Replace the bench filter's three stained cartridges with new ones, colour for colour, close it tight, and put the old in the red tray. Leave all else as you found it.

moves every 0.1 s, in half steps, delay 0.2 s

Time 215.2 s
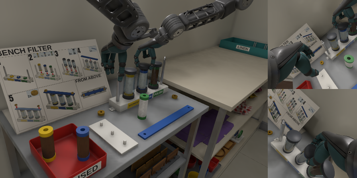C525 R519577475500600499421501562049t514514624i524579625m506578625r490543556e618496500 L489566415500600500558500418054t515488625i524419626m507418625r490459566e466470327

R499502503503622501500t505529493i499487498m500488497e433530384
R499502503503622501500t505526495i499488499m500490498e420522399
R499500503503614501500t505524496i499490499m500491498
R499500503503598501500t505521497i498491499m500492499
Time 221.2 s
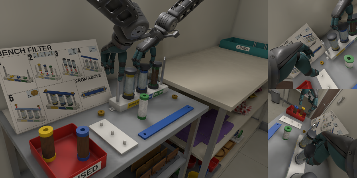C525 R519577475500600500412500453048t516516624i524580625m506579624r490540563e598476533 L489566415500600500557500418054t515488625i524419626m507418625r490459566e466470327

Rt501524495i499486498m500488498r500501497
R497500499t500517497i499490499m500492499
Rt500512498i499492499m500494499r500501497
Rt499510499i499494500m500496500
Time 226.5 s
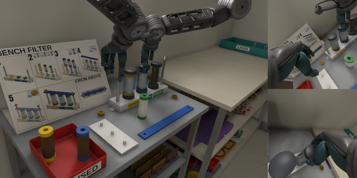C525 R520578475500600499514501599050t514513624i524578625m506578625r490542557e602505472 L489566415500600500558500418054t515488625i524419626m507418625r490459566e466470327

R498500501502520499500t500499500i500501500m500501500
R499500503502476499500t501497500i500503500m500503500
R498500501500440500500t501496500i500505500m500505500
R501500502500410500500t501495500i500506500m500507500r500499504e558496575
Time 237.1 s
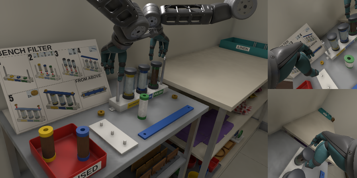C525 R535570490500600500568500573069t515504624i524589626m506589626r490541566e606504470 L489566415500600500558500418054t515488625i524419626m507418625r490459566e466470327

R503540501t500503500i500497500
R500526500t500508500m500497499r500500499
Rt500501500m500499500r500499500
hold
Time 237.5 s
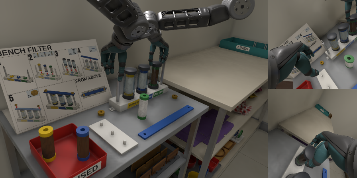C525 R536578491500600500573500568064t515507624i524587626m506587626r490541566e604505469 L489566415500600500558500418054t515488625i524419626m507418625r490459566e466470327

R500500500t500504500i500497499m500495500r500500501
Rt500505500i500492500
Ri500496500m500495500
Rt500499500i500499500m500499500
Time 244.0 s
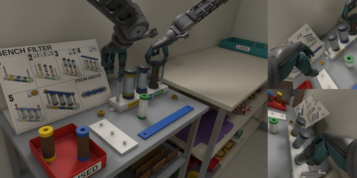C525 R535578491500600500401500489049t516513625i524577625m506578625r490543556e622474528 L489566415500600500558500418054t515488625i524419626m507418625r490459566e466470327

R499500503500552500500t499496500i500504500m500504500e537530455
R499500498498586501500t499495500i500507500m500506500r500499503
R498500501501606502500t499497500i500506500r500498506e538558414
R500500500501616502500i500503500r500498507
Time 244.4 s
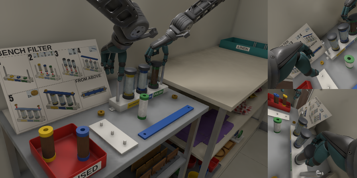C525 R535578491500600500400500494056t516510625i524581625m506581625r490543556e623474527 L489566415500600500557500418054t515488625i524419626m507418625r490459566e466470327

R498500501503620501500r500499505
R498500501501620502500t500501500r500499503e484570395
R499500498503620501500r500500502
R500500500503618501500e454562393
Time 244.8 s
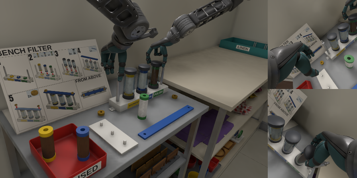C525 R535578492500600499424500565064t515507625i524586625m506585625r490541564e628486508 L489566416500600500558500418054t515488625i524419626m507418625r490459566e466470327

R499502498500618500500r500500501
R499502498500618500500
R499500496500618500500t500502500i500497500m500496500e422538400
R499500496502606499500t500510500i500495500m500495500
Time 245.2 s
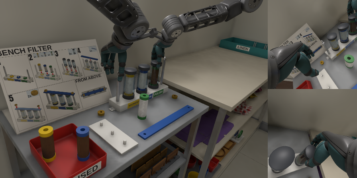C525 R535578492499600500497500600063t515508625i524586625m506585625r490540566e620498487 L489566415500600500558500418054t515488625i524419626m507418625r490459566e466470327

R497500499502588499500t500509500i500495500m500495500
R497500499500532500500t500498500i500495500m500495500
R499500503500470500500i500495500m500496500
R499500504500420500500t501514498i499493499m500493498r500500499e554486563
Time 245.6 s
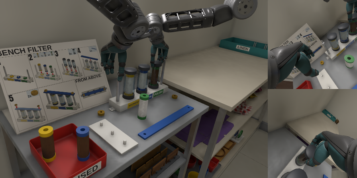C525 R536578491500600500565500576054t514512625i524582625m506581625r490540566e606504470 L489566415500600500558500418054t515488625i524419626m507418625r490459566e466470327

R497498499499396498500t502535493i498486498m500485496r500500497
R499498498499384498500t504550483i498478495m499478492
R500498500499382498500t504545485i498479495m499479493r500500497e568454607
R501498502500382500500t503543486i498478495m500478493r500500497
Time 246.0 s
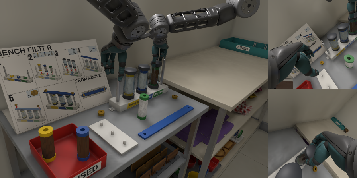C525 R535578491500600500529500596050t515513625i523577625m506578625r490540565e614502479 L489566415500600500558500418054t515488625i524419626m507418625r490459566e466470327

R501498504500382500500t501536490i498482496m500482495
R501498504500380500500t500528494i499486498m500486497r500500497e533432609
R499498504499380498500t499520497i499490499m500490498
R499498504499382498500t498515498i500493499m501492499r500501497
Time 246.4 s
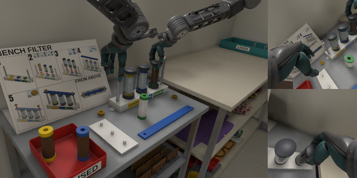C525 R535578491500600500449500586049t516514625i524577625m506578625r490540561e626492500 L489566415500600500558500418054t515488625i524419626m507418625r490459566e466470327

R499498503499384498500t497511498i500495499m501494499e481434596
R499498504500394500500t497509499i500496500m500496499r500501498
R499498504498410501500m500495499r500501499
R499498504497444499500t499504500i499498500m500498500
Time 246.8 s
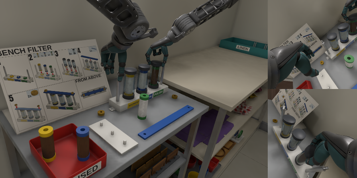C525 R535578491500600501402500521050t516512625i524578625m506578625r490541557e627479519 L489566415500600500558500418054t515488625i524419626m507418625r490459566e466470327

R498498507499476498500t501500500i500501500m500501500r500499501
R499500503500516500500t500498500i500503500m500503500r500499501
R499500503500550500500t499496500i500504500m500505500e537530455
R499500498500582500500t498494500i500507500m500506500r500499503
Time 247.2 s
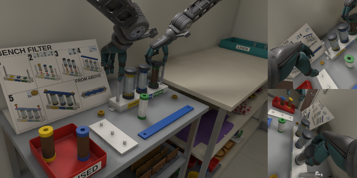C525 R534578491500600500402500478052t517511625i524579626m507579626r490542557e620471530 L489566415500600500558500418054t515488625i524419626m507418625r490459566e466470327

R496500501501602502500t499497500i499505500r500499506
R500500500501616502500t499500500r500499506e525564402
R498500501501620502500r500500505
R496498501503620501500
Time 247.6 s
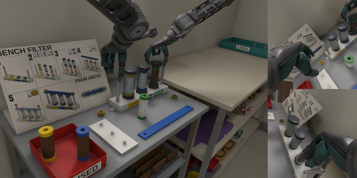C525 R535578491500600500404500527064t516506625i524585626m507585626r490540560e628480518 L489566416500600500557500418054t515488625i524419626m507418625r490459566e466470327

R500500500503618501500e470568392
R502500499503618501500
R498500501501620502500r500500501
R499502496500620500500e428548392
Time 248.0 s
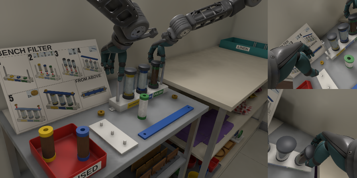C525 R535578492500600500455500589063t515507625i523586626m507586625r490540565e626493497 L489566415500600500558500418054t515488625i524419626m507418625r490459566e466470327

R499502496500618500500t500501500i500499500m500497500
R497500499502608499500t500509500i500496500m500495500
R499500496500592500500m500495500
R499500496500560500500t500498500i500496500m500495500e451510462
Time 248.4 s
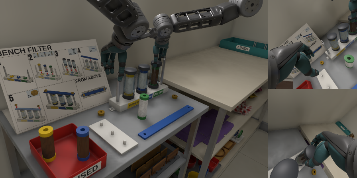C525 R536578492499600500535500594063t515507625i523586626m507585626r490540566e614502476 L489566415500600500558500418054t515488625i524419626m507418625r490459566e466470327

R498500501500528500500i500495500m500496500
R499500503m500499500
Rt501514498i500495499m500494498r500500499
Rt502534494i499487498m499485496r500500497
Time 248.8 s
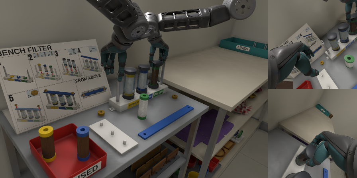C525 R536578491500600500573500568056t515509625i523580626m507580626r490540566e604505467 L489566416500600500558500418054t515488625i524419626m507418625r490459566e466470327

Rt504547484i498479495m499477492
R500498500500490500500t503543487m499478493r500500497
R500498500500464500500t503541487i498478495m499476493r500500497
R501498502500434500500t502536490i499481496m500480494r500500497
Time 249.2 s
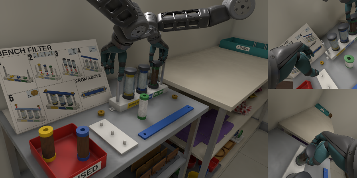C525 R535578491500600500573500568049t516515624i523578625m506579625r490540564e603505467 L489566415500600500558500418054t515488625i524419626m507418625r490459566e466470327

R501498502499406498500t501529493i499485498m500483496r500500497e568482571
R501498502501390497500t500521496i499489498m500487497r500501497
R499498503502382499500t500516498i499493499m500490498r500501497
R500498500500382500500t499512499i500495500m500493499e567450610
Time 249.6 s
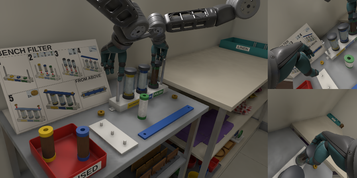C525 R535578491500600500540500592049t516514625i524578625m506578625r490540560e612503475 L489566415500600500557500418054t515488625i524419626m507418625r490459566e466470327

R501498502499382498500t499510499i500497500m500494499r500501498
R501498502499382498500t499512499i500495500m500493499
R501498502499380498500t499519498i499492499m500491498r500502499e527432611
R501498502498380501500t500525496i499489498m500487497
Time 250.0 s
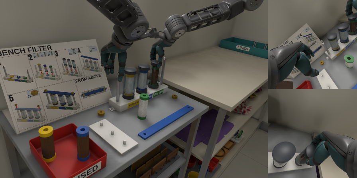C525 R535578491500600500460500592051t516512625i524577626m506578626r490541557e625494495 L489566415500600500558500418054t515488625i524419626m507418625r490459566e466470327

R499500503497382499500
R499498503499388498500e471434597
R499498503500402500500t499523496m500488497
R499498504498424501500t499515498i499494499m500492498
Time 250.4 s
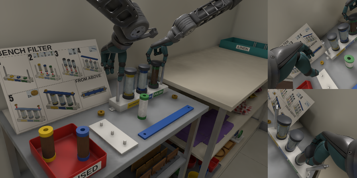C525 R535578491500600500405500532049t516513625i524577625m506578626r490543556e628481516 L489566415500600500557500418054t515488625i524419626m507418625r490459566e466470327

R500498506497456499500t500504500i500498500m500498500
R498500505499492498500t500498500i500501500m500501500
R499500503500532500500t499496500i500503500m500503500e519516476
R499500503500566500500t498494500i500507500m500507500r500499501
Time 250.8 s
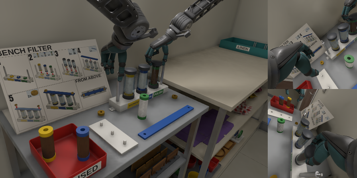C525 R535577491500600500402500479051t517512625i524578625m506578626r490543556e620472530 L489566415500600500558500418054t515488625i524419626m507418625r490459566e466470327

R498500501501594502500i499508500m500508500r500498505
R498500501501612502500t499499500i500505500m500504500r500499505e535564407
R498500501501620502500i500501500r500499505
R497498503501620502500r500499505
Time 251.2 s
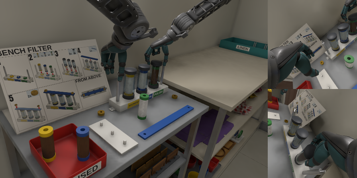C525 R535577491501600500401501517063t516507625i524585626m507585626r490542558e627478521 L489566416500600500557500418054t515488625i524419626m507418625r490459566e466470327

R500500500501620502500r500499504e479568393
R502500499503620501500r500499503
R498500501503620501500
R499502498502618499500r500500501e435554389
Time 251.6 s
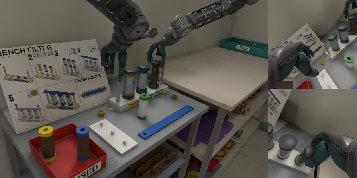C525 R535577492500600499446501584064t515507625i524586626m507586626r490540564e627491501 L489566415500600500558500418054t515488625i524419626m507418625r490459566e466470327

R499502498500618500500
R499500498500614500500t500507500i500492500m500495500
R499500496500602500500t500510500i500490500e424522423
R499500496500570500500t500503500i500496500m500495500
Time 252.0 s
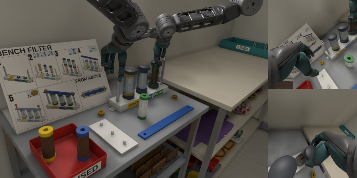C525 R535578492499600500525500597064t515507625i524586626m507586626r490540566e616501479 L489566415500600500558500418054t515488625i524419626m507418625r490459566e466470327

R498500501502508499500t501495500m500494500
R500500500501448497500t502511499i499493499m500493498r500500499
R500500500499408498500t502531493i498483497m499485495r500500497e564482573
R496498501499390498500t504548484i498476494m499479492
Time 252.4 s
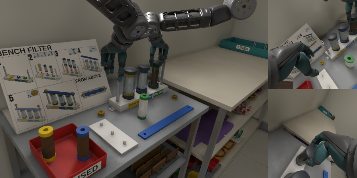C525 R535578491500600500566500576055t515511625i524580626m506580626r490540566e606504469 L489566415500600500558500418054t515488625i524419626m507418625r490459566e466470327

R499498503500382500500t503545485r500500497
R499496503500382500500t502540488i498479495m500482494r500500497e566450608
R499496503499382498500t501533492i498483497m501486496r500500497
R497498503499382498500t500524495i499487498m501490497r500500497
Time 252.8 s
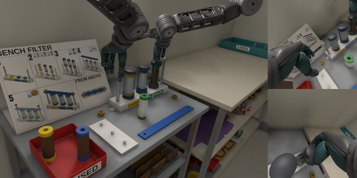C525 R535578491500600500500500600048t516514625i524577625m505578625r490540563e619499485 L489566415500600500557500418054t515488625i524419626m507418625r490459566e466470327

R499498503500382500500t499516498i499491499m501494499r500501497e526432610
R499496503498382501500t499511498i499494499m500496499r500501497
R499498503497382499500t499507499i499496499m500498499
R499498503499386498500t498507499r500501498
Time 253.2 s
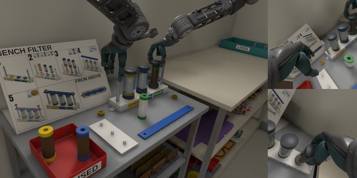C525 R535578491500600501427500568050t516513625i524578625m506578625r490541559e628487506 L489566415500600500557500418054t515488625i524419626m507418625r490459566e466470327

R499496503499400498500t499513499i499492500m500494499e455442588
R497496503498424501500t499511499i499494500m500495499r500501500
R498496505498456501500t500502500i500499500m500499500r500500501
R497498503498492501500t500498500i500502500m500502500r500499501
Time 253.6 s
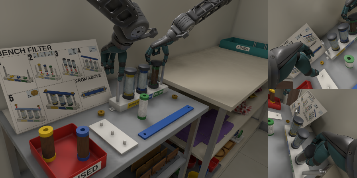C525 R535577491500600501400500497051t516513624i524578625m506579625r490542556e624475525 L489566415500600500558500418054t515488625i524419626m507418625r490459566e466470327

R497498503499532498500t499496500i500503500m500504500e518516479
R498500501500566500500t499494500i500506500m500506500r500499501
R497500499500594500500t499496500i500506500r500499504e543552423
R499500498501612502500t499499500i500503500r500499506
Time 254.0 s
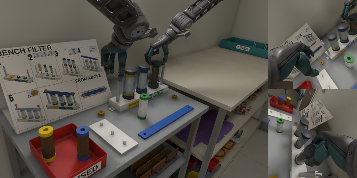C525 R534577491500600500401500487055t516510625i524581625m506581625r490541557e622473528 L489566416500600500557500418054t515488625i524419626m507418625r490459566e466470327

R496498501501618504500r500499506e513566404
R500500500501620502500r500500504
R501500502503620501500r500500503
R500502500503620501500e461568391
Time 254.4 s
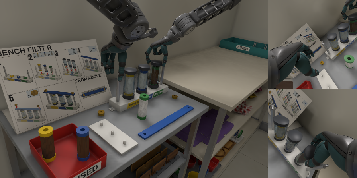C525 R535577491500600499416500555063t515507625i524586625m506585625r490540563e629484511 L489566415500600500558500418054t515488625i524419626m507418625r490459566e466470327

R501502497503620501500
R498500501500620500500
R499500498500620500500e426544395
R499500498500614500500t500504500i500495500m500495500
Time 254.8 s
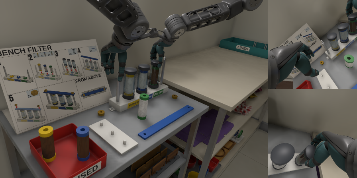C525 R535577492499600500484500599063t515507625i524586625m506585625r490540566e622497490 L489566415500600500558500418054t515488625i524419626m507418625r490459566e466470327

R499500496500600500500
R499502496500578500500t500504500i500495500m500495500
R499502498501544497500t500504500i500496500m500496500
R500500500t500504500m501500500
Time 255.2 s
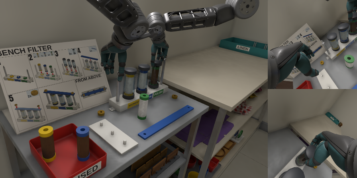C525 R535577492499600500559501581057t515510625i524582625m506582625r490540566e608504471 L489566415500600500558500418054t515488625i524419626m507418625r490459566e466470327

R500500500500500500500t500501500i499499500m500499500
Rt501520497i499490499m500490498r500501498
Rt503538490i498481496m499481495r500500497
Rt504545485i498477495m499478493r500500497
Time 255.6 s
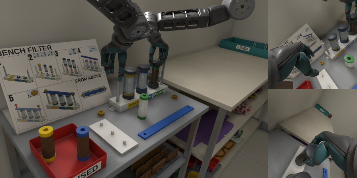C525 R535578491500600500573500568053t515512625i524579626m507581625r490540566e603505467 L489566415500600500558500418054t515488625i524419626m507418625r490459566e466470327

R500500500500482500500t504540488i498480496m499480494r500500497e515498518
R500498500500454500500t503538489i498479495r500500497
R501498502500424500500t502531493i498483497m500483496r500500497
R501498502499402498500t500523495i498487498m501487497r500500497e568478578
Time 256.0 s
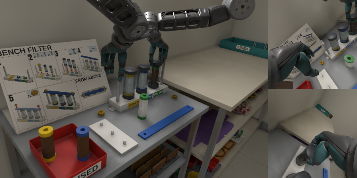C525 R535578491500600500570500571048t515515624i524578625m505579625r490540562e604505468 L489566415500600500558500418054t515488625i524419626m507418625r490459566e466470327

R501498502501390497500t500517497i499490498m501491498r500501497
R501498502499386498500t499513498i499493499m501493499
R501498502500384500500t499510499i500495499m500495499r500501498e562448608
R501498502500384500500t499512499r500501499
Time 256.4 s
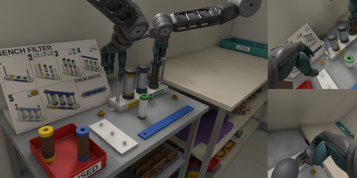C525 R535577491500600500515500599050t516513624i524577625m506578625r490541558e617501482 L489566415500600500558500418054t515488625i524419626m507418625r490459566e466470327

R501498502499384498500t500519498i499492499m500492498r500501499
R501498502499386498500t500527495i498488498m500488497e524432604
R501498502500386500500t500530494i498486498m500486497r500501500
R499498504498386501500
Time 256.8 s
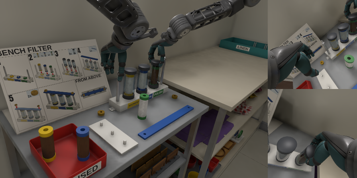C525 R535577491500600500439500579050t516512624i524577625m506578625r490542556e627490503 L489566415500600500558500418054t515488625i524419626m507418625r490459566e466470327

R499498504497398499500t500528495m500487497r500501500
R499498504499416498500t500524495i499488498m500489497
R499498504500446500500t499511499i499495500m500495499
R498498507500474500500t500499500i500501500m500501500r500499500
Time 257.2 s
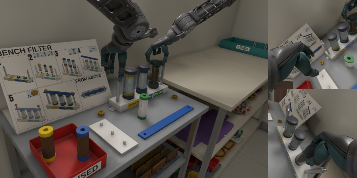C525 R535577491500600500401500514049t516513625i524577625m507578625r490543556e627477521 L489566415500600500558500418054t515488625i524419626m507418625r490459566e466470327

R498498505500510500500t499498500i500503500m500503500e501502497
R498500505500544500500t499496500i500504500m500504500e520522467
R498500501498576501500t498494500i499507500m500507500r500499503
R499500498499600503500t499496500m500505500r500499505
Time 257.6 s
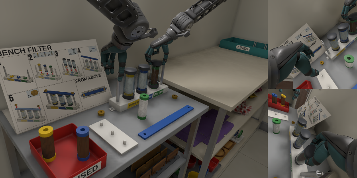C525 R534577491500600501400500493054t517511625i524579626m507580625r490543556e624474526 L489566415500600500558500418054t515488625i524419626m507418625r490459566e466470327

R497500499501612502500t499499500r500498506e513564406
R498500501503616501500r500499505
R497498503503616501500r500499504
R502500499501618502500t500501500r500500503e466566393
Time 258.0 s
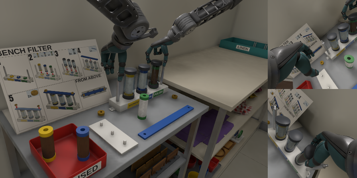C525 R535577491500600499415500553064t516506625i524586626m507586625r490541561e629484511 L489566415500600500558500418054t515488625i524419626m507418625r490459566e466470327

R501500497501618502500
R498500501503616501500
R499502498500616500500e428546394
R499502498500616500500t500501500i500498500m500497500
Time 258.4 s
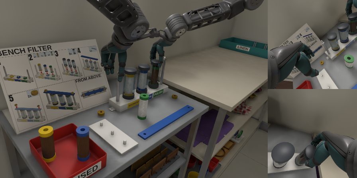C525 R535577492499600500479500598064t515507625i523586626m507586625r490540566e623496491 L489566415500600500558500418054t515488625i524419626m507418625r490459566e466470327

R497500499500604500500t500510500i500490500m500495500
R499500496500586500500i500495500m500495500e434516441
R501500497499536498500t500503500i500495500m500495500
R501498502501478497500i500498500m500499500
